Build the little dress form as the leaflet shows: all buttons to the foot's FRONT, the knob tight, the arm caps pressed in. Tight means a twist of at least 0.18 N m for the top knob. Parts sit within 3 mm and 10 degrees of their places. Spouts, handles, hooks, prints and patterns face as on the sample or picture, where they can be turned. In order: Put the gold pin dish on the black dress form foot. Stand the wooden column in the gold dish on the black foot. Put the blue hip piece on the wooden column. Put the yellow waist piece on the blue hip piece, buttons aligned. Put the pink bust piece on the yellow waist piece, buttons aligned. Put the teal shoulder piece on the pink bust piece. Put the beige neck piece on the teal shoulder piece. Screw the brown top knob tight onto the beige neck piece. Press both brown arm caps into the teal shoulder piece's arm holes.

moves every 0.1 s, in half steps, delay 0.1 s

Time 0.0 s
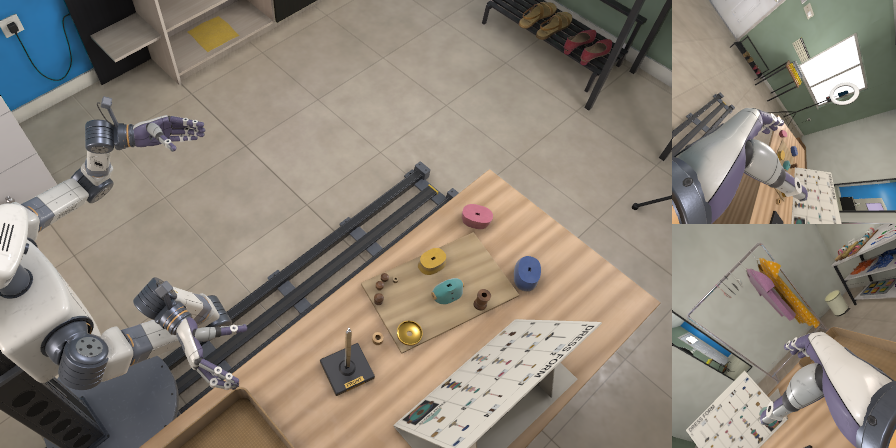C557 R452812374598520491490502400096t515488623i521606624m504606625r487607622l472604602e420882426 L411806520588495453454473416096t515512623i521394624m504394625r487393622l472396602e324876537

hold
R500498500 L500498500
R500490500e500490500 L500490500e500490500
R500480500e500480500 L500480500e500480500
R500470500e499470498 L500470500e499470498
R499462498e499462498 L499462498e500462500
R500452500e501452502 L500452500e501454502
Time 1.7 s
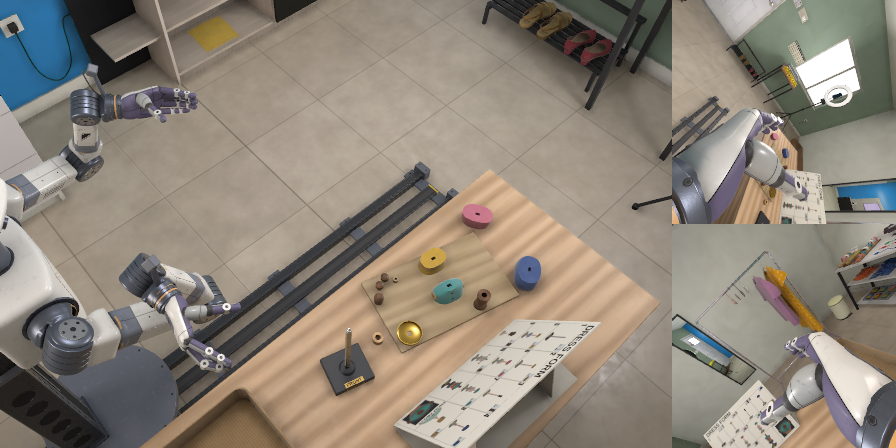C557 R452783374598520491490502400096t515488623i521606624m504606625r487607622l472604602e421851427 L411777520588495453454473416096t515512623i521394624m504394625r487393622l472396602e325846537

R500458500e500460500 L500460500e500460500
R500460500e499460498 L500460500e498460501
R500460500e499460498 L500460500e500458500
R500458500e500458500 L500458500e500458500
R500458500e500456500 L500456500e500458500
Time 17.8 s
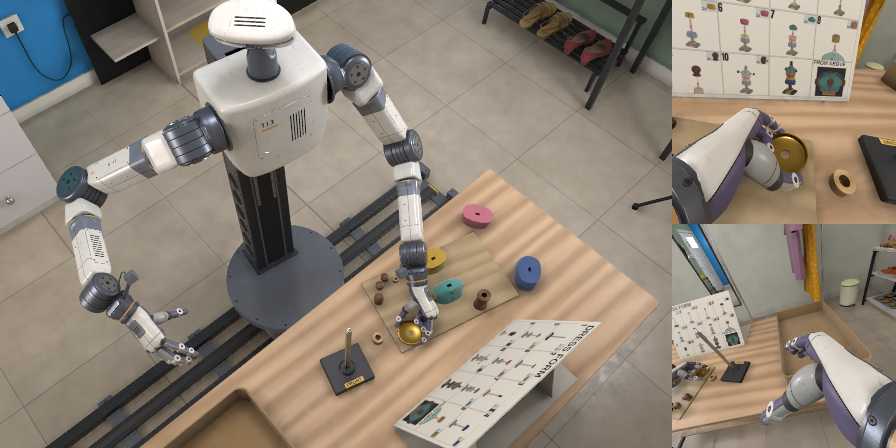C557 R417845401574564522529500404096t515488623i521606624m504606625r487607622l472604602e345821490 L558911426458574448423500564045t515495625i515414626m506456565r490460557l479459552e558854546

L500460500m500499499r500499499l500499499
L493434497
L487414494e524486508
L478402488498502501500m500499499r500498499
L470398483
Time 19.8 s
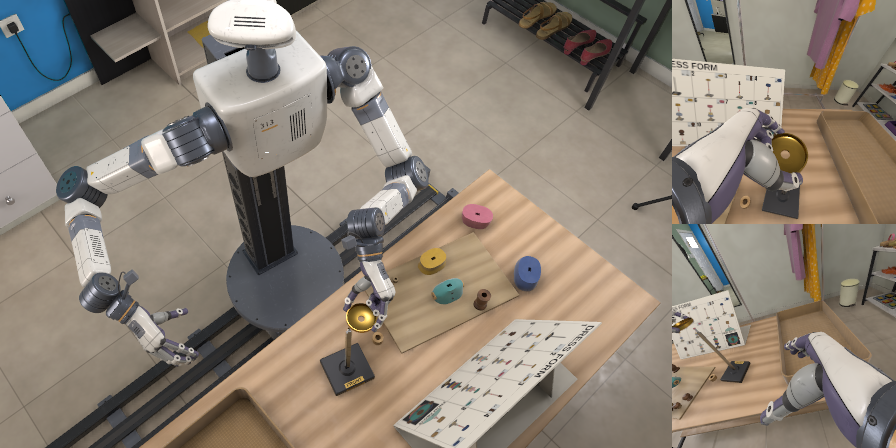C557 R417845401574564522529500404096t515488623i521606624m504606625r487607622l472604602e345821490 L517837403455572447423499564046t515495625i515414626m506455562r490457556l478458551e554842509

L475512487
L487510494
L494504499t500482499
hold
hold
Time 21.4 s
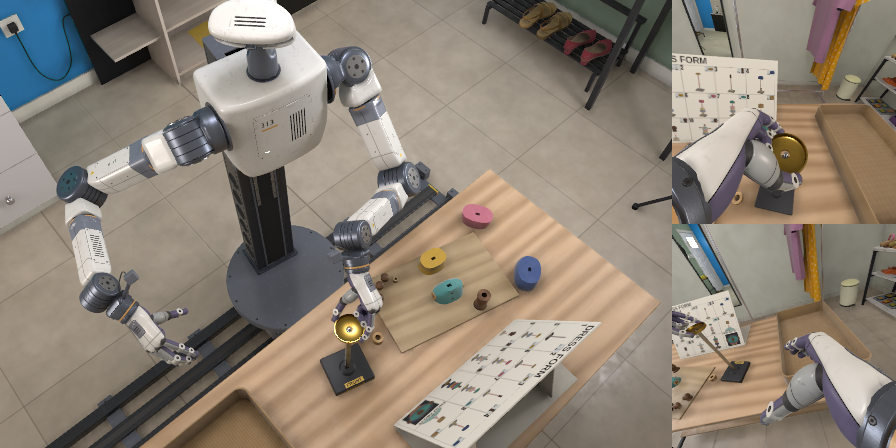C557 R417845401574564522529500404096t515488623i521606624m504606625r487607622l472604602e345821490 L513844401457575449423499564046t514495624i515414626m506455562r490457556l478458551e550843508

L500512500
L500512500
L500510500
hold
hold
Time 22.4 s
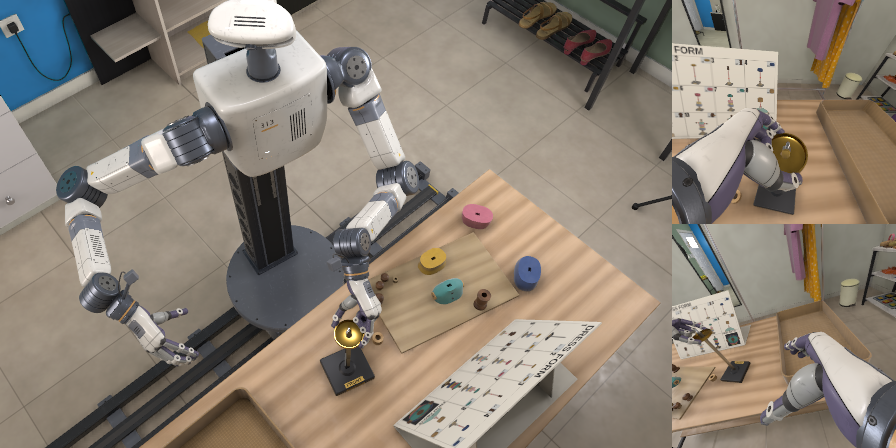C557 R417845401574564522529500404096t515488623i521606624m504606625r487607622l472604602e345821490 L513855401457575449423499564046t514495624i515414626m506455562r490457556l478458551e550846512

L500600500e486526530
L500602500e483524530
L501604502e481522526
L498602501e478518521
L500604500e475518516
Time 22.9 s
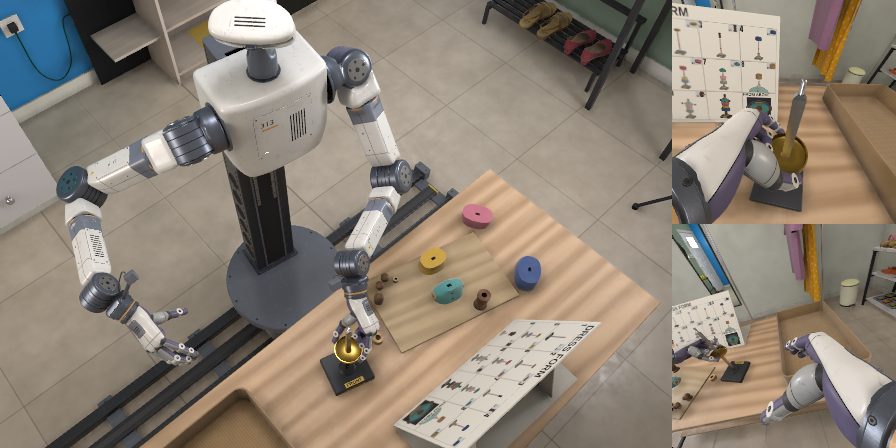C557 R417845401574564522529500404096t515488623i521606624m504606625r487607622l472604602e345821490 L513882401457575450423499564046t514495624i515414626m506455562r490457556l478458551e545852518

L500602500e473516510
L500594500e473512506
L500578500499500498500e475508502
L498556501
L499538503
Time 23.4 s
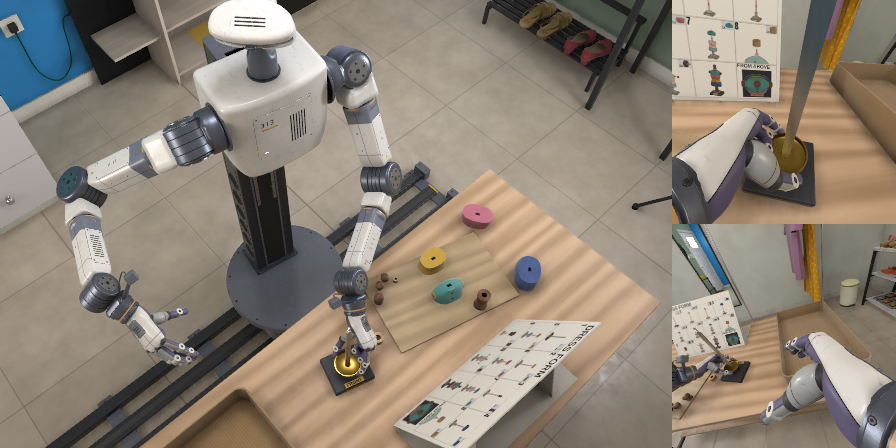C557 R417845401574564522529500404096t515488623i521606624m504606625r487607622l472604602e345821490 L513904401457575449423499564046t514495624i515414626m506455562r490457556l478458551e539855519

L501518502500500500500
hold
hold
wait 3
L501498497
hold
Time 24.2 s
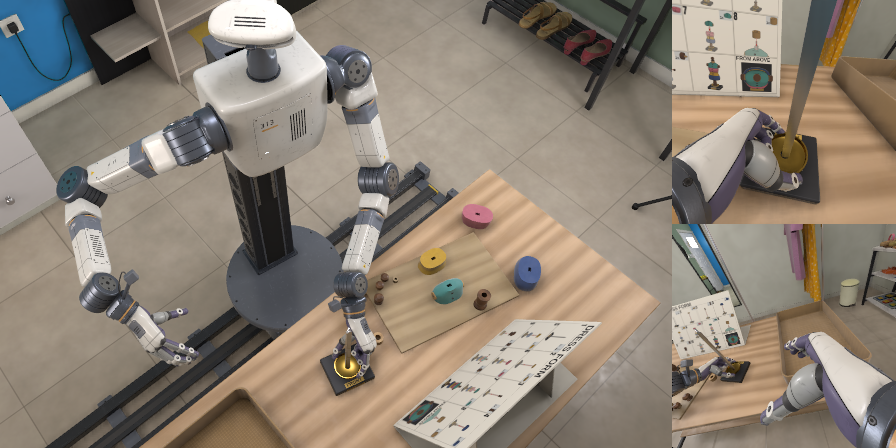C557 R417845401574564522529500404096t515488623i521606624m504606625r487607622l472604602e345821490 L513906401457575449423499564046t514495624i515414626m506455562r490457556l478458551e538855519

hold
hold
L500502500t501491500i501509500
Lt500501500i500501500
L500502500t500502500i500498500
L502500503t500504500i500496500
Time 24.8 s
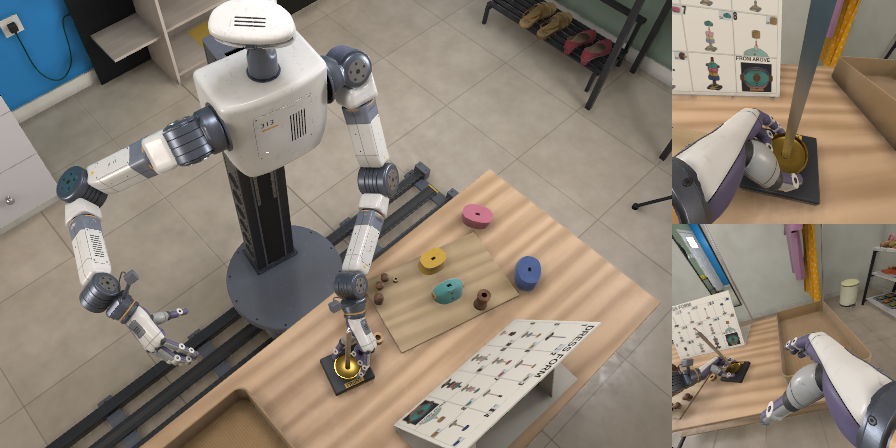C557 R417845401574564522529500404096t515488623i521606624m504606625r487607622l472604602e345821490 L513907400457575449423499564048t514497624i515413626m506455562r490457556l478458551e538855519

L512492516t500507500i500491500m500501503r500501502l500501501
L524482530m500502507r500503503l500501503
L538472545t501503500m500502507r500502506l500501503
L545466552m500501507r500501504l501501506
L542468547m500500505e553494547
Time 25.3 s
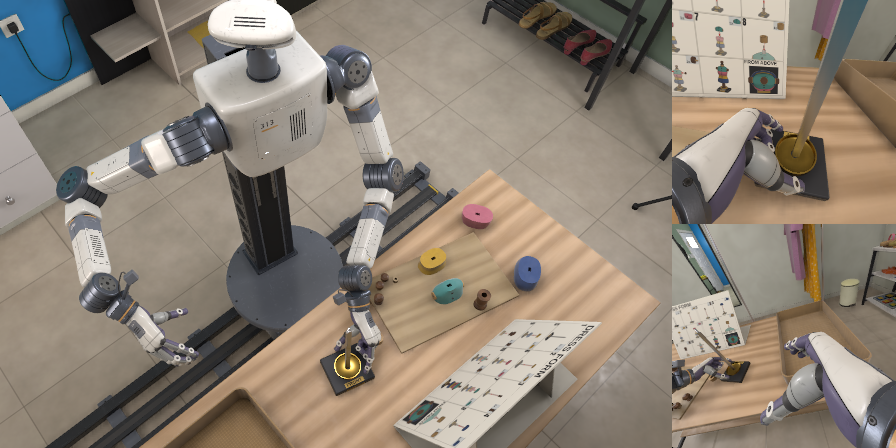C557 R417845401574564522529500404096t515488623i521606624m504606625r487607622l472604602e345821490 L519902408457575449423499564058t515504624i515403626m506457569r490460560l478460554e546856528

L527478535r500500502l501501504
L513488517r500500502l500500502
Lm500500501r500500502l500500501
Lr500500502l500500501
Lr500500502
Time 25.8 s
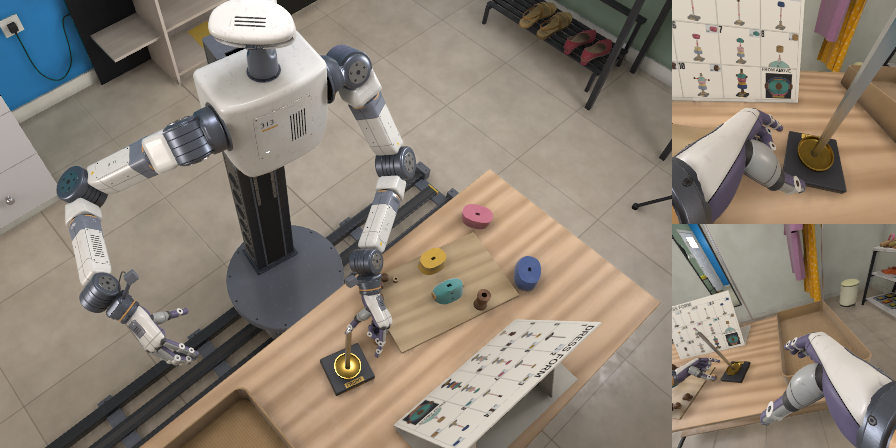C557 R417845401574564522529500404096t515488623i521606624m504606625r487607622l472604602e345821490 L524898414457575449423499564058t515503624i515403626m506457574r490460564l479461559e551855533

Lr500500502
hold
L503500501t500494500i500505500
L520496509500496500500t500488500i500511500
L541490519498490501500t500488500i500511500
L563484531498484501500t500489500i500510500
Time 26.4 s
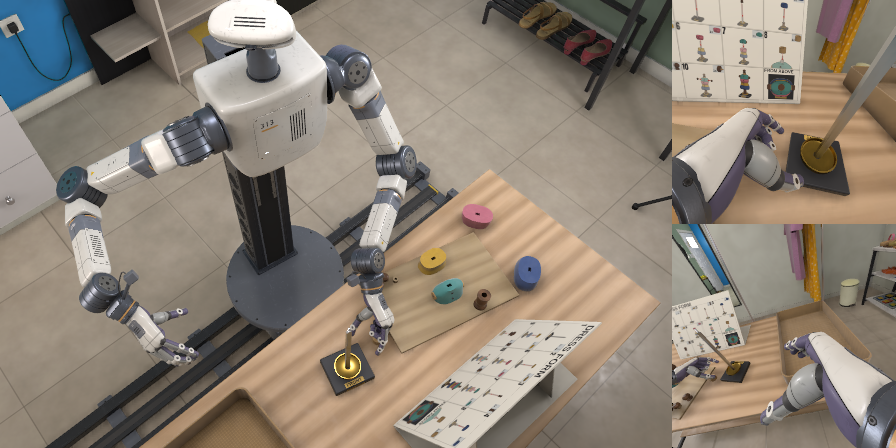C557 R417845401574564522529500404096t515488623i521606624m504606625r487607622l472604602e345821490 L528897415458574448421499562043t515493625i515413626m506457574r490460566l479461560e552855535

L579478538498482501500t500497500i500502500e532492543
L589478543498480501500t500492500i501508500m500500498r500500498l500500498e537488547
L593478543498478501500t499500500i500501500m500499500r499500500l500501500e533488548
L592482544498478501500t500493499i500508499m500500499r500500499l500500499e527488547
L593484543498478501500t500501500i500499500m500500501r500500501l500500501e526486545
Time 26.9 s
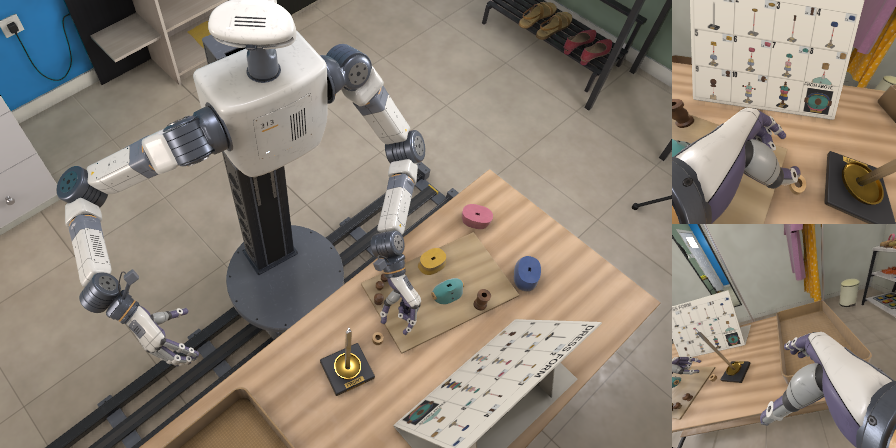C557 R417845401574564522529500404096t515488623i521606624m504606625r487607622l472604602e345821490 L551892426468573440411499546032t515485624i515421626m506456573r490460565l478461559e560852548

L592488541497480499500t500501500i500499500e523486544
L593490543499478498500e522486543
L594494544500478500500
L592498544498478501500
L593502543497478499500
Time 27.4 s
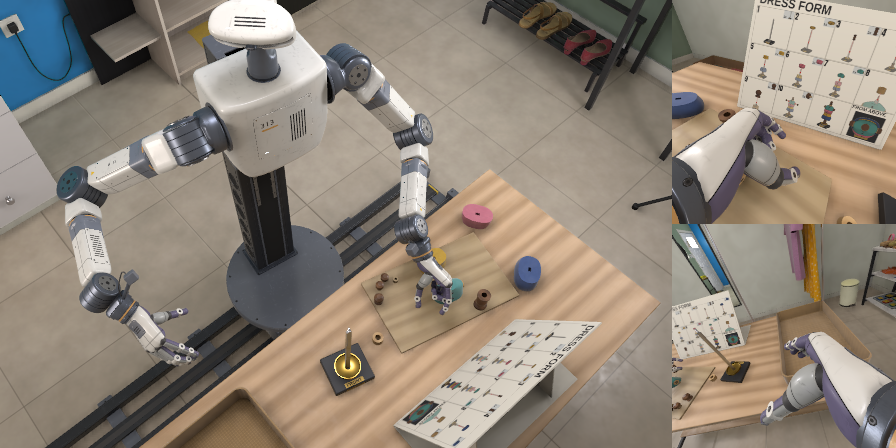C557 R417845401574564522529500404096t515488623i521606624m504606625r487607622l472604602e345821490 L576889437480572434404500528033t515486624i515420626m506457574r490460566l478461560e566849559

L594504544497478499500e515486531
L593506543498478501500e517484527
R500500500 L592510544498478501500e511486521
L590512540499478498500e506490517
L584510539499480498500
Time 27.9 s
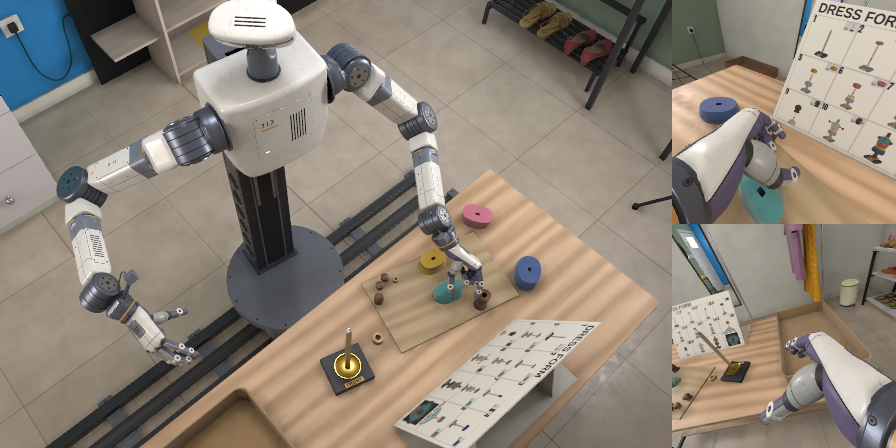C557 R417845401574564522529500404096t515488623i521606624m504606625r487607622l472604602e345821490 L601891448494571430400500509033t515486624i515420626m506457574r490460566l478461560e569845566

L567510531500484500500
L547508522498488501500
L524504511
hold
hold
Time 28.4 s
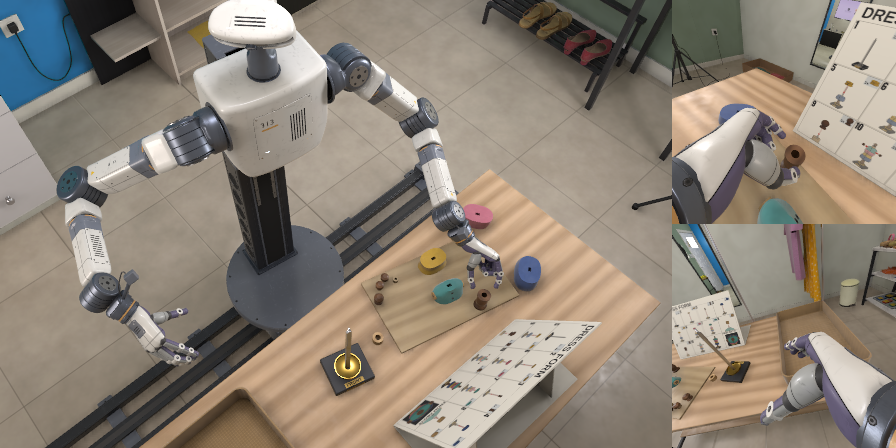C557 R417845401574564522529500404096t515488623i521606624m504606625r487607622l472604602e345821490 L611893453500570429400500500033t515486624i515420626m506457574r490460566l478461560e569845567

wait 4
L500502500
hold
hold
hold
L501518494
L501536487
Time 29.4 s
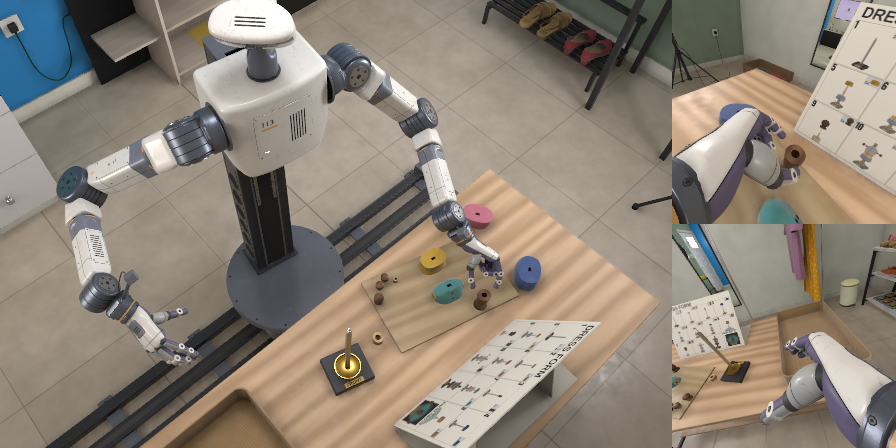C557 R417845401574564522529500404096t515488623i521606624m504606625r487607622l472604602e345821490 L612894453500570429400500500033t515486624i515420626m506457574r490460566l478461560e569845566

L500548481
L500548481502498499500e484518467
L499540484
L501528487
L501516494
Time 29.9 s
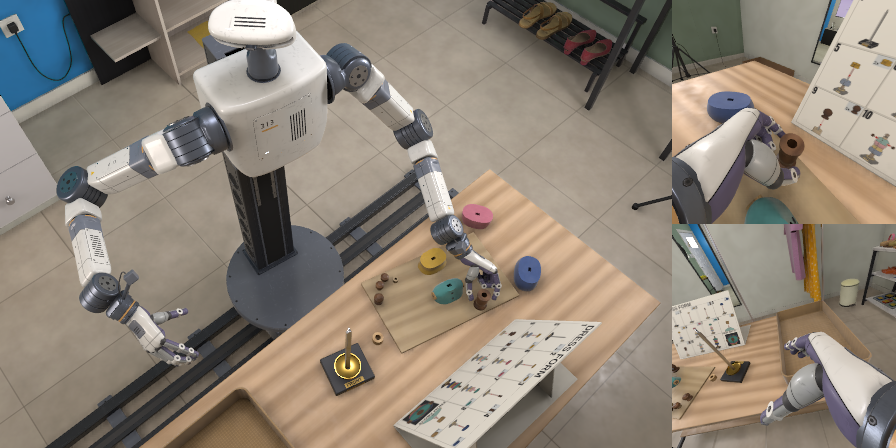C557 R417845401574564522529500404096t515488623i521606624m504606625r487607622l472604602e345821490 L612905448500571429400500500033t515486624i515420626m506457574r490460566l478461560e565849559

hold
hold
hold
Lt500488500i500512500
hold
Lt500488500i500513500
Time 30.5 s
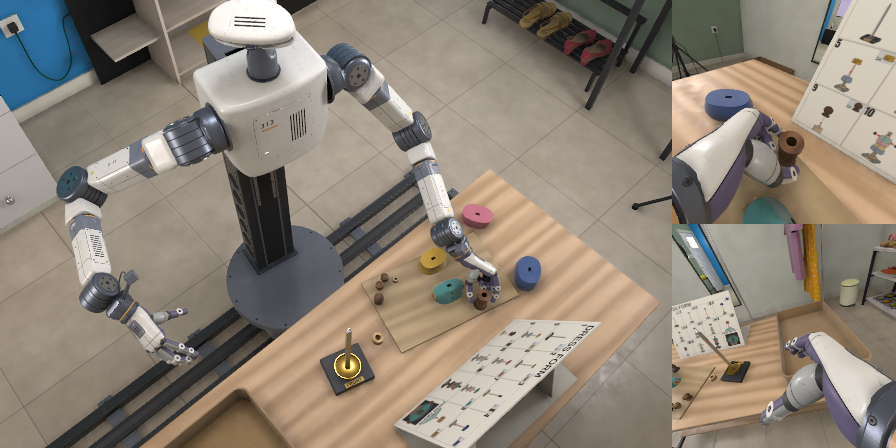C557 R417845401574564522529500404096t515488623i521606624m504606625r487607622l472604602e345821490 L612906448501571430400500499020t515478625i515429626m506457574r490460566l478461560e564850559

Lt500489500i500511500
Lt500493500i500504500
Lt501494498i501509497m500500499r500500499l501500499
Lt502486495i503517494m500500497r500500497l501500497
Lt502479492i504524491
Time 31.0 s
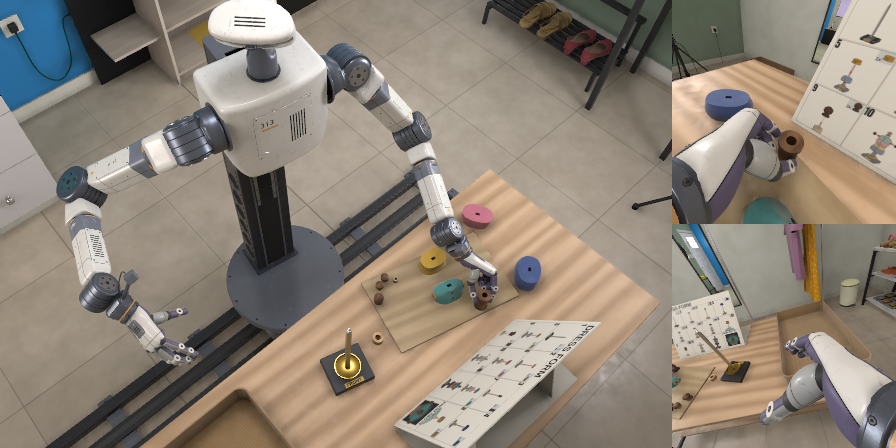C557 R417845401574564522529500404096t515488623i521606624m504606625r487607622l472604602e345821490 L612906448501571430400500499013t515474625i515435625m506456573r490460565l479461559e564850559

Lt502477492i503521492m500500497r500500497l501500497
Lt502476492i503523492m500500497r500500497
Lm500500497r500500497l500500498
Lt502477493i504523492m500500497r500500497l500500498
hold
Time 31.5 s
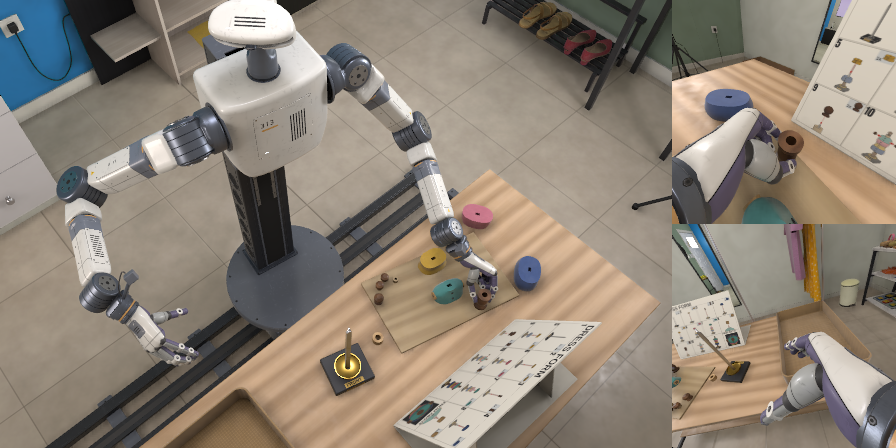C557 R417845401574564522529500404096t515488623i521606624m504606625r487607622l472604602e345821490 L612906448501571430400500499012t515473624i515435626m506456568r490460560l479461554e564850559

Lm500500497r500499497l500499498
L500498500
L499482498m500500497l500499498
L497462499498502501500
L487438494500504500500m500499498r499499499l500499499
L471424488500508500500e527476516
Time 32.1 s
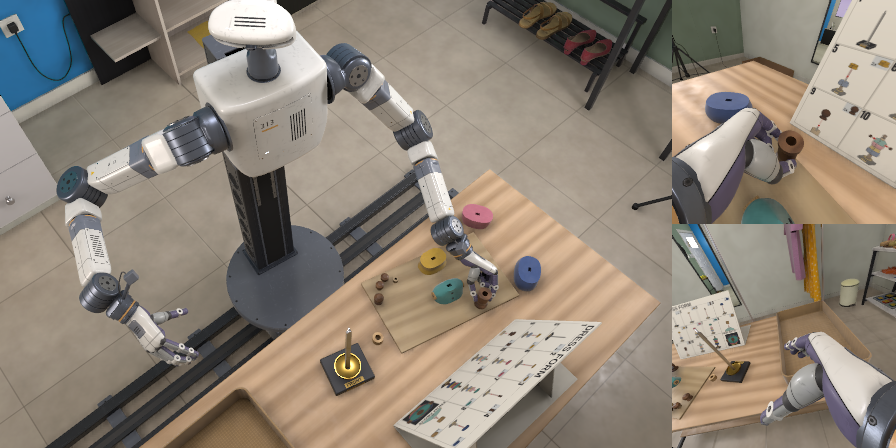C557 R417845401574564522529500404096t515488623i521606624m504606625r487607622l472604602e345821490 L611900448500571429400500500012t515473624i515435626m507456564r490459557l479459552e567848561

L451418475500514500500e527476509
L435422468500518500500r500498499l500499499e522482500
L427426463500520500500e519486493
L427426463500520500500e520486487
L426426462500522500500e519486481
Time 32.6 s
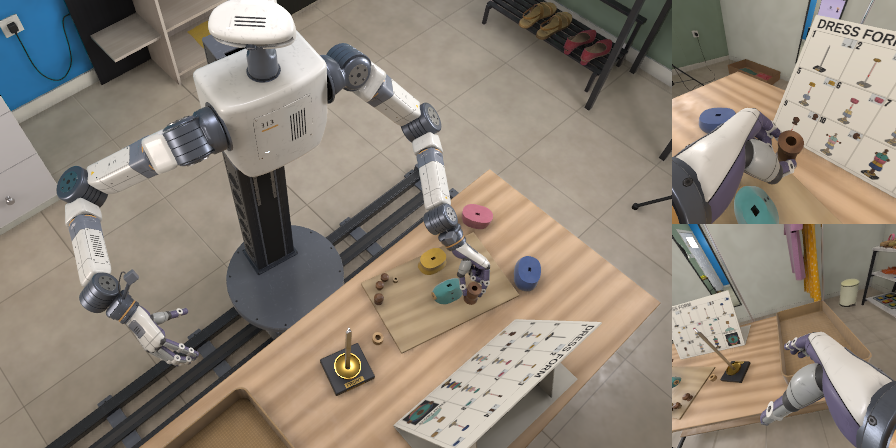C557 R417845401574564522529500404096t515488623i521606624m504606625r487607622l472604602e345821490 L596880441491571430401500514013t515473624i515435626m507455563r490457556l478458551e572843561

L424428463500522500500e516488476
L423430461500524500500e514488470
L422430459500524500500e512488464
L420432461500524500500e511490458
L420434461500524500500e508492452
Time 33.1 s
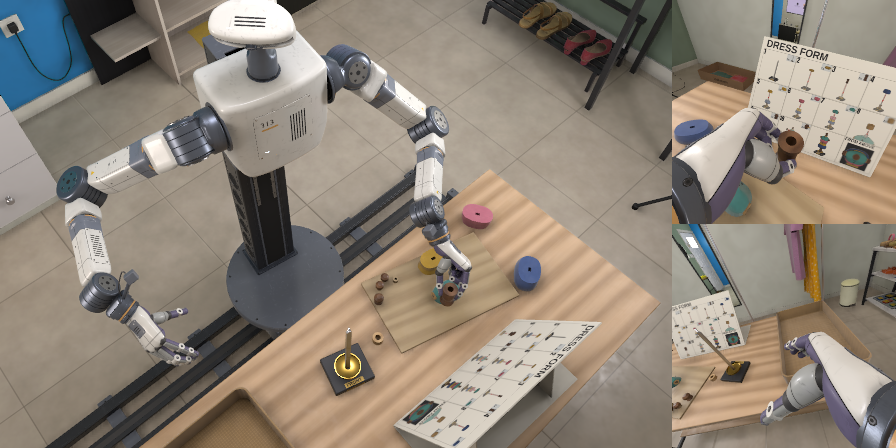C557 R417845401573564522529500404096t515488623i521606624m504606625r487607622l472604602e345821490 L575861431477571433406501533013t515473624i515435626m507455563r490457556l478458551e576840552

L419436459500524500500e504492447
L418438457500526500500e502490440
L417440458500526500500e498490437
L414442458500526500500e496488434
L414444458500524500500e493486429
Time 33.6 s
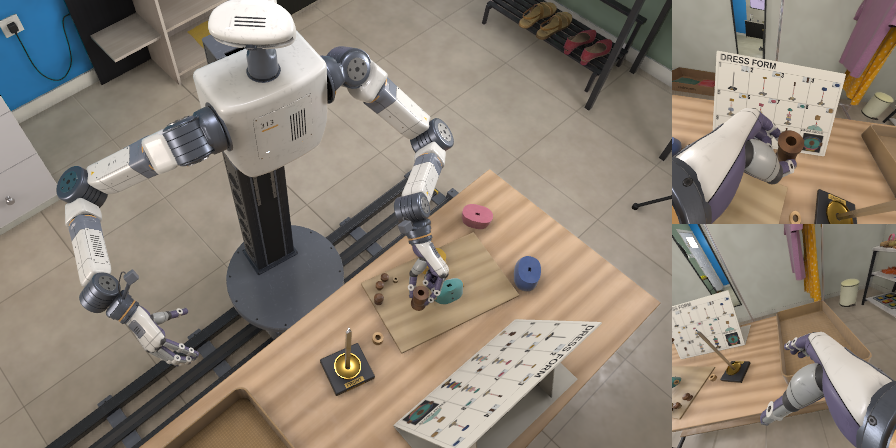C557 R417845401574564522529500404096t515488623i521606624m504606625r487607622l472604602e345821490 L553845420463571440416501554013t515473624i515435626m507455563r490457556l478458551e576838536

L416448457500524500500e487484428
L412448454500526500500e483484425
L410454455500524500500e478482424
L413470456500520500500
L418486460498516501500
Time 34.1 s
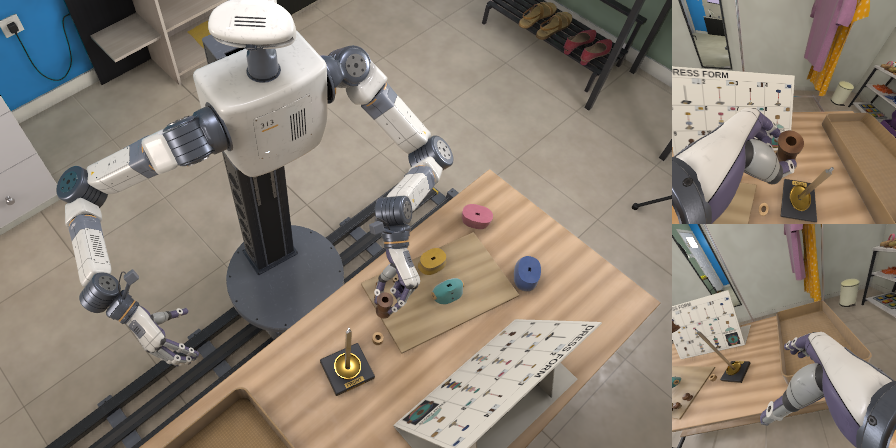C557 R417845401574564522529500404096t515488623i521606624m504606625r487607622l472604602e345821490 L530832409451571450429501571013t515473624i515435626m507455563r490457556l478458551e570834516

L431502466498512501500
L445506473500508500500
L460512482500506500500
L473514487
L486510492
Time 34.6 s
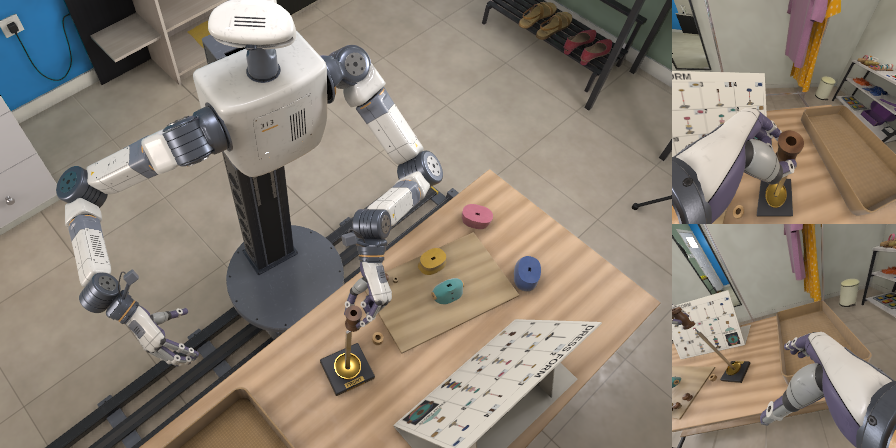C557 R417845401574564522529500404096t515488623i521606624m504606625r487607622l472604602e345821490 L514833402447571454436501577013t515473624i515435626m507455563r490457556l478458551e563835508

hold
hold
L501500502
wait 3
L500504500
L503508501501500502500
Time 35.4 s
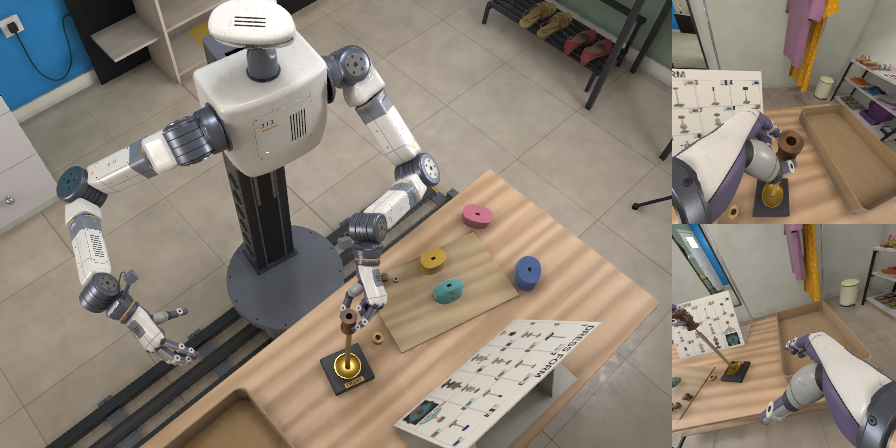C557 R417845401574564522529500404096t515488623i521606624m504606625r487607622l472604602e345821490 L513834401447571454436501577013t515473624i515435626m507455563r490457556l478458551e562835508

L503510501
L502510499e505498504
L500512500
L500512500
L500512500
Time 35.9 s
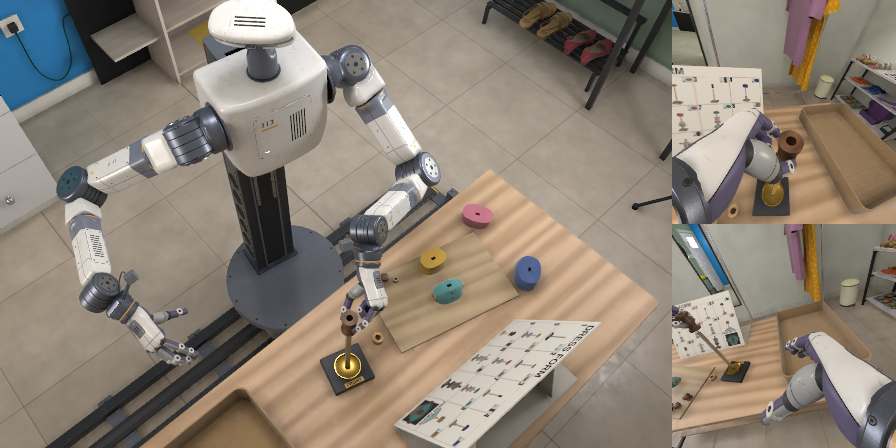C557 R417845401574564522529500404096t515488623i521606624m504606625r487607622l472604602e345821490 L513837401446571454436500577013t515473624i515435626m507455563r490457556l478458551e563836509

L500512500
L500512500
L500512500
L500512500
L500512500
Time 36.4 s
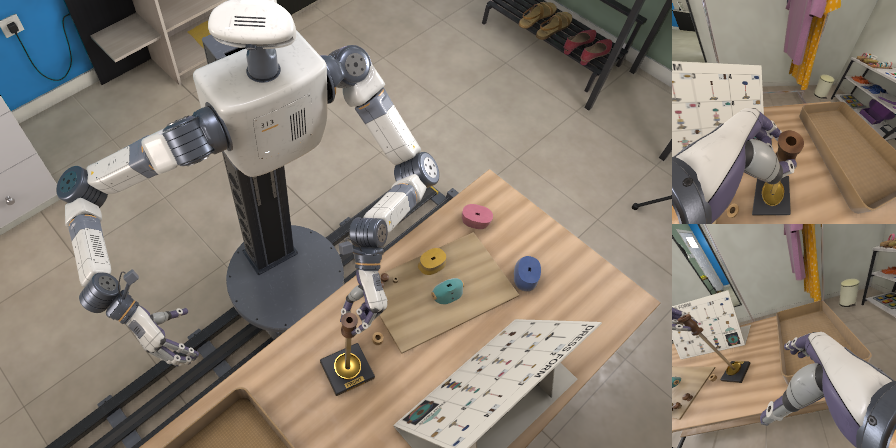C557 R417845401574564522529500404096t515488623i521606624m504606625r487607622l472604602e345821490 L513840401446571454436500577013t515473624i515435626m507455563r490457556l478458551e562837510

hold
L500502500
hold
hold
L500520500
L500546500
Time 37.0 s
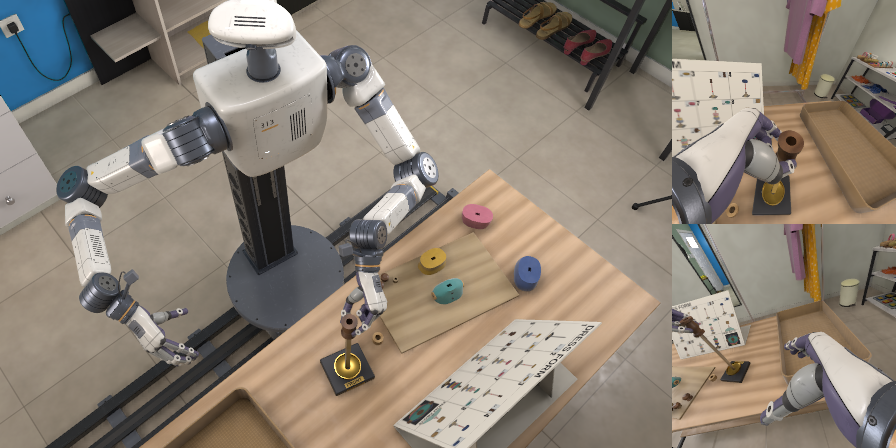C557 R417845401574564522529500404096t515488623i521606624m504606625r487607622l472604602e345821490 L513842401446571454436500577013t515473624i515435626m507455563r490457556l478458551e562838511

L500572500
L500590500e488526526
L498600501e486528526
L501602502e480528525
L500600500e476528522
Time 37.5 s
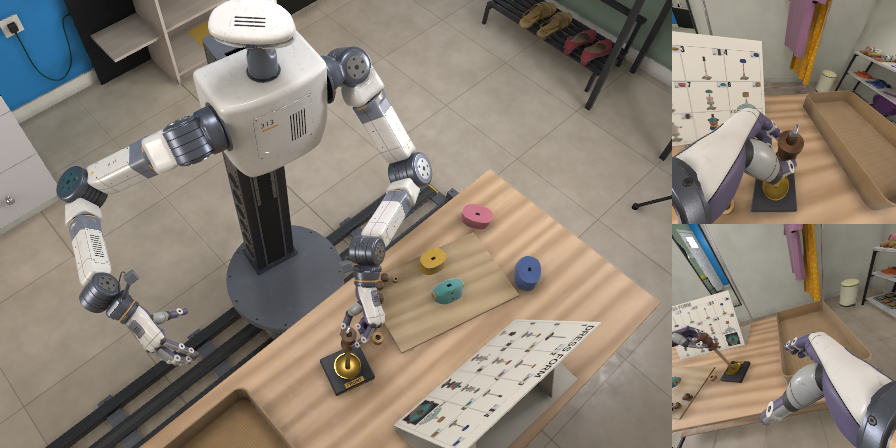C557 R417845401574564522529500404096t515488623i521606624m504606625r487607622l472604602e345821490 L513866401446571455436500577013t515473624i515435626m507455563r490457556l478458551e558845517

L500602500e474524519
L500604500e471524514
L501600502e469522510
L498590501e471520507
L498578501e472514501
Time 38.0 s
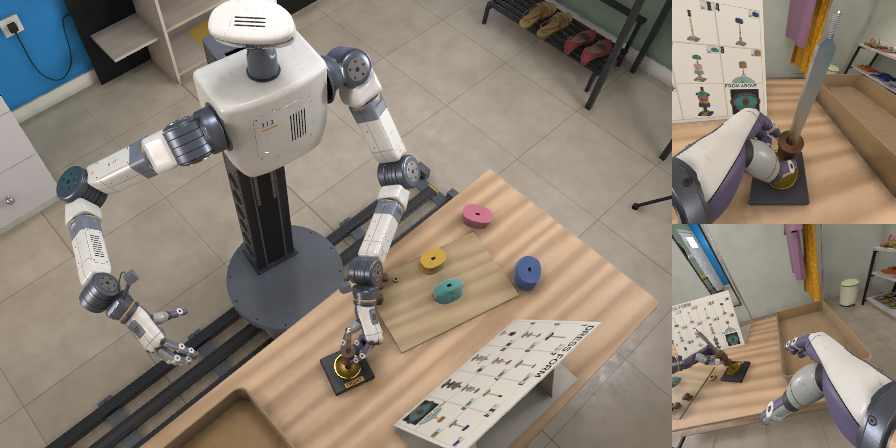C557 R417845401574564522529500404096t515488623i521606624m504606625r487607622l472604602e345821490 L513892401446571455436500577013t514473624i515435626m507455563r490457556l478458551e550851521

L500556500
L501536502
L503518501
hold
L500500500
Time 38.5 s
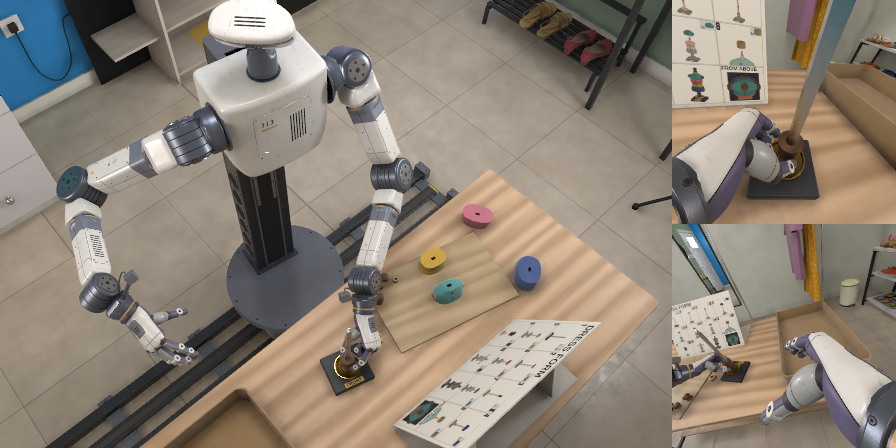C557 R417845401574564522529500404096t515488623i521606624m504606625r487607622l472604602e345821490 L513900401446571454436500577013t514473624i515435626m507455563r490457556l478458551e547852520

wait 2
L500500500t502488497i502512496
L500502500t501500500i500501500
Lt500502500i500498500
L503500501t500504500i500496500
L516492514t500509500i500489500m500500502r500501502l500501501
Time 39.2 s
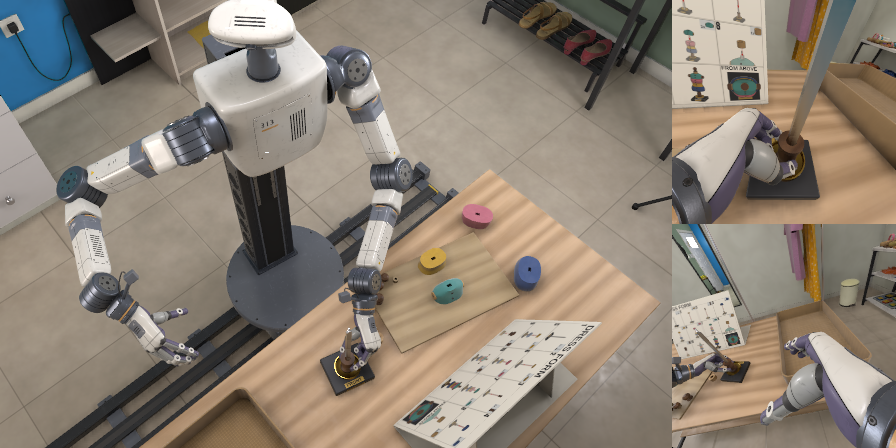C557 R417845401574564522529500404096t515488623i521606624m504606625r487607622l472604602e345821490 L513901401446571454436500577017t515476624i515433626m507455563r490457556l478458551e547852521

L534480528t500521500i500478500m500501506r500504504l501503503
L557470542500498500500t500527500i500472500r500501505l500501504
L573466551500496500500t500520500m500500506r500501503l500500505
L585470555502492499500m500500506r500499505l501501505e565482561
L591476554502490499500e559480560
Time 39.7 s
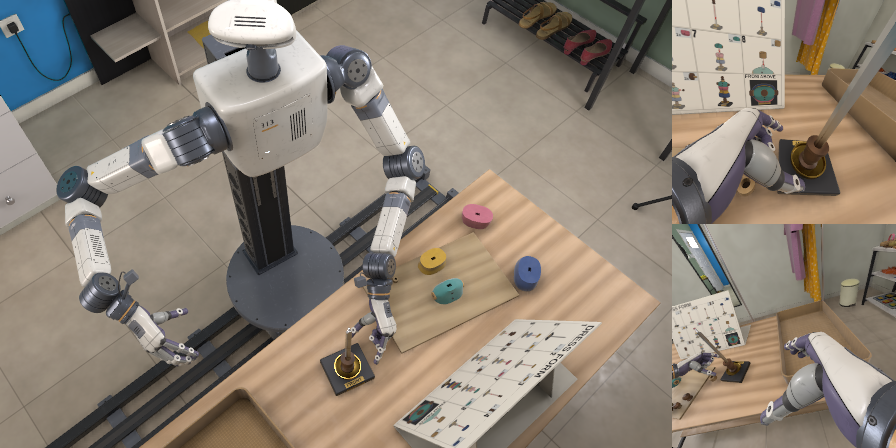C557 R417845401574564522529500404096t515488623i521606624m504606625r487607622l472604602e345821490 L529894412448571453433500574061t515505625i515401626m507456571r490459562l478460557e560850533

L594482551500488500500l501501503e552478559
L594486551500486500500r500500502e546478558
L594486551502486499500e543476556
L593486550502486499500r500501501
L596488550502486499500
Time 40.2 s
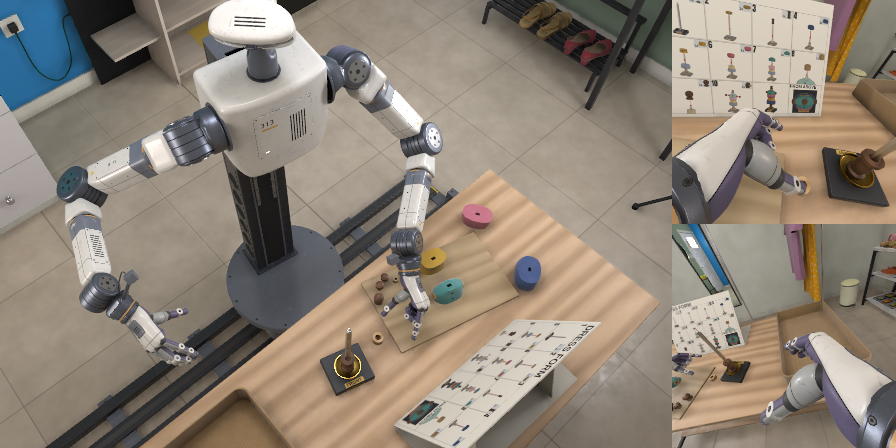C557 R417845401574564522529500404096t515488623i521606624m504606625r487607622l472604602e345821490 L554889425455572448425500566061t515505625i515401626m507456574r490459566l479461560e572844548

L596490550502488499500i500501500
L595490549502488499500
L596492550500486500500e532464546
L594496551502486499500e529462546
L596496550502486499500e526464541
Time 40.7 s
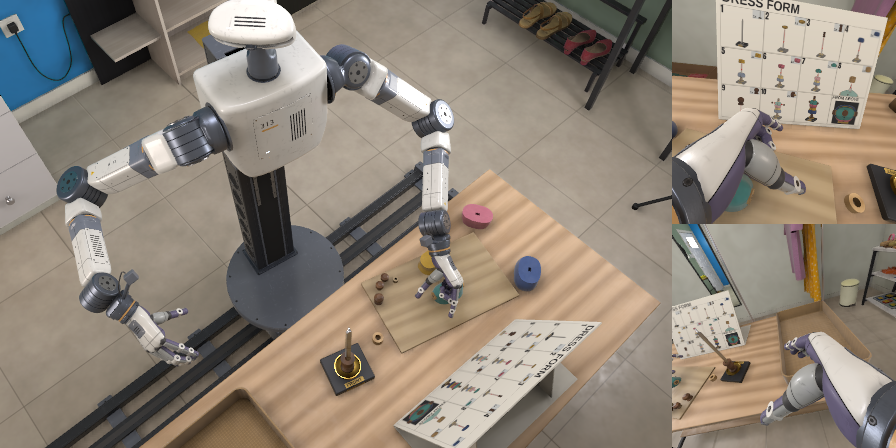C557 R417845401574564522529500404096t515488623i521606624m504606625r487607622l472604602e345821490 L579887439462573443417500556061t515505625i515402626m507456574r490460566l479461560e580835561

L593498550502486499500e522466538
L594500551502486499500
L596500550500486500500
L596502550502486499500
L594504551502486499500
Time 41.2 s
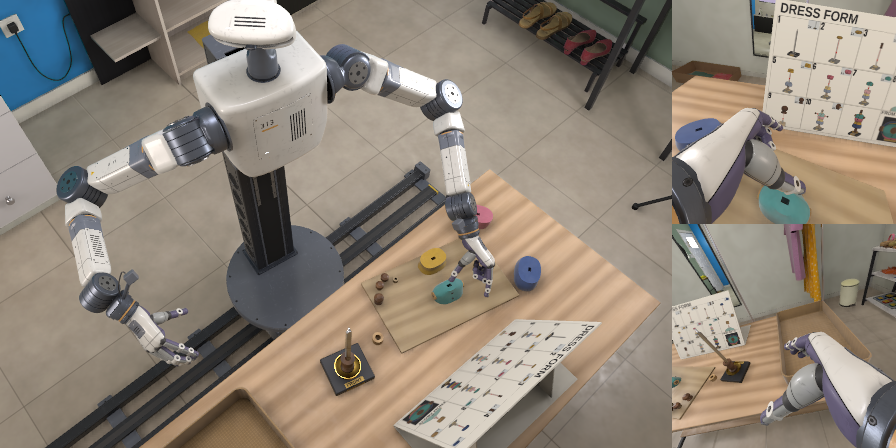C557 R417845401574564522529500404096t515488623i521606624m504606625r487607622l472604602e345821490 L604887452470574440411500545061t515505625i515402626m507456574r490460566l479461560e585827570

L596506550502486499500
L596508550502486499500
L595508549502486499500
L593508550502486499500e517466501
L595508549502486499500e518466495
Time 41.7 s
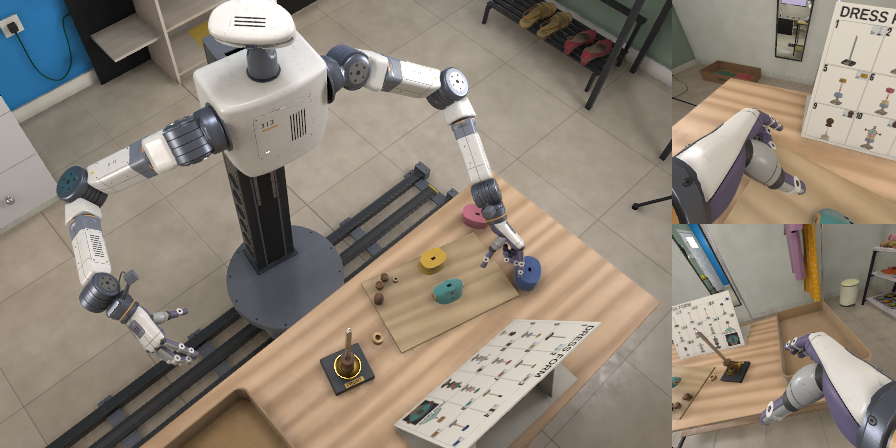C557 R417845401574564522529500404096t515488623i521606624m504606625r487607622l472604602e345821490 L629889465478575437406500534061t515505625i515402626m507456574r490460566l479461560e589819573

L593510550502486499500
L586512545503488501500
L570508536502490499500
L551504524500492500500
L526504514
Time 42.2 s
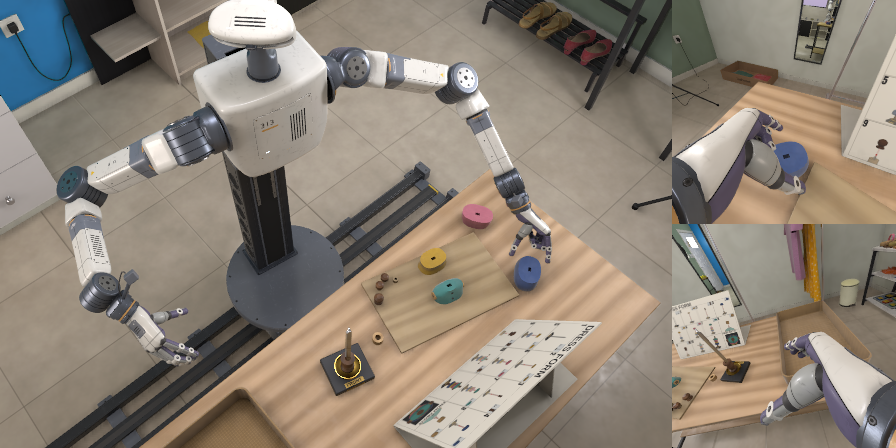C557 R417845401574564522529500404096t515488623i521606624m504606625r487607622l472604602e345821490 L649891476484575436403500524061t515505625i515402626m507456574r490460566l479461560e593812569

hold
hold
hold
Li500499500m500500501
Lt500501500i502497500m499499512r500501505l500500501
Lt500504499i504495499m498486535r499499525l501502514
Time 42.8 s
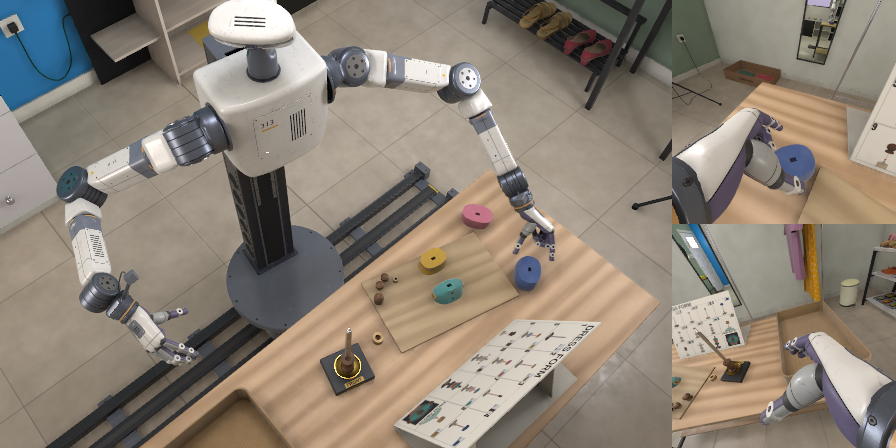C557 R417845401574564522529500404096t515488623i521606624m504606625r487607622l472604602e345821490 L651891476484575436403500524062t515505625i515400626m506457578r490460567l479461560e594811568

Lt500506499i505494499m498463546r497474550l499490538
Lt500506499i504495499m499443536r497443548l494458546
Lm500459515r499444527l493438526
Lm500476501r500464505l494448502
Lm500489499r500482498l499477495
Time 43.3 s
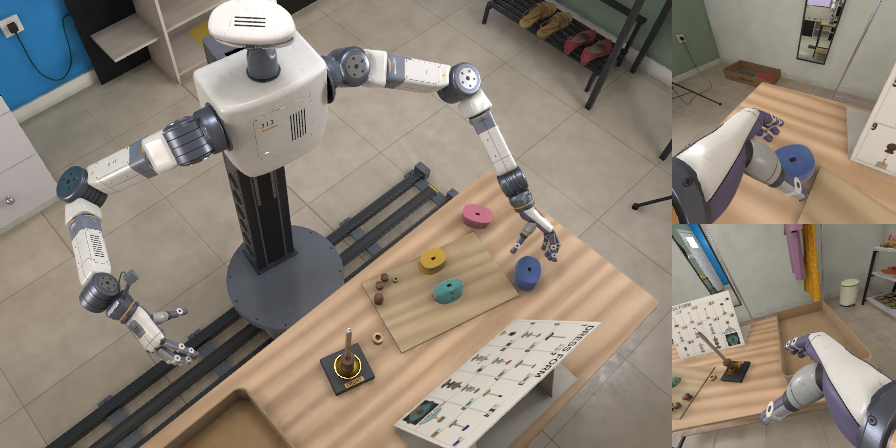C557 R417845401574564522529500404096t515488623i521606624m504606625r487607622l472604602e345821490 L651891476484575436403500524096t515512623i521394624m504401626r488403623l472405606e594811568

Ll500493497
Lr500495499l500497498
Ll500497498
L500502500
L500514496
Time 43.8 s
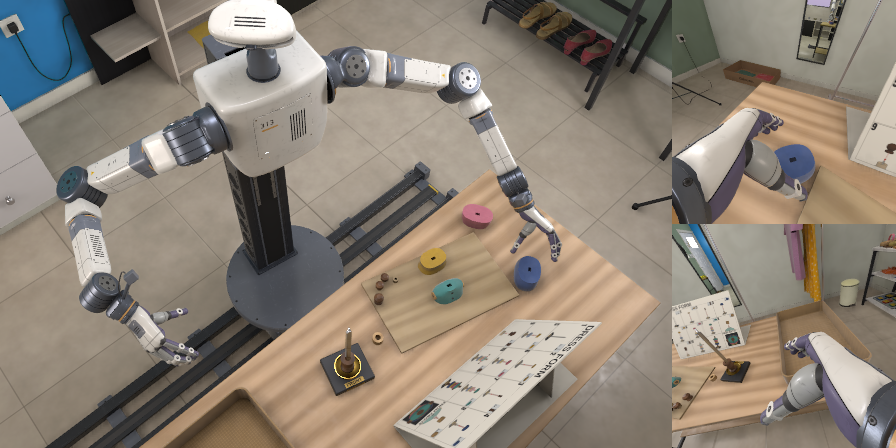C557 R417845401574564522529500404096t515488623i521606624m504606625r487607622l472604602e345821490 L651891476484575436403500524096t515512623i521394624m504394626r487394622l472396602e594811568

L498530489l500499500
L496546483
L496554479
L496554479
L496546483501500497500
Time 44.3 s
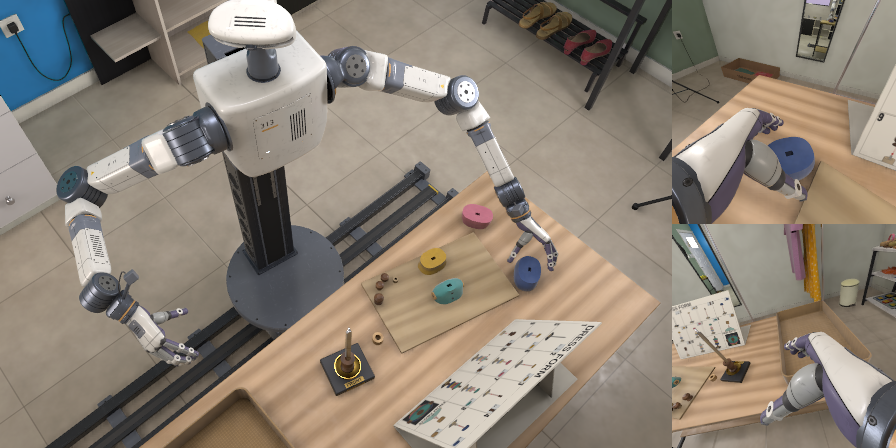C557 R417845401574564522529500404096t515488623i521606624m504606625r487607622l472604602e345821490 L650903472484575436403500524096t515512623i521394624m504394626r487394622l472395602e592817559

L497538488
L497530492
L501516494
hold
hold
